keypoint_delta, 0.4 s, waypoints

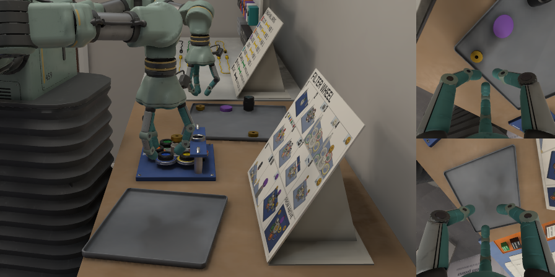R -88 415 1118, 0 100 0, 54 0 -84, 46, tips 0 -31 146, 27 16 147, -27 15 146. L -22 497 1853, 0 100 -1, 97 0 -25, 22, tips 0 23 145, 15 -9 144, -15 -8 143. Base. Camera 573, 0 33 94, 100 -1 0

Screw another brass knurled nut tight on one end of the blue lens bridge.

R500500500t500501500i500500500m500500500 L500518534517500507484500495t500504502i509496503m491495503 B500500500
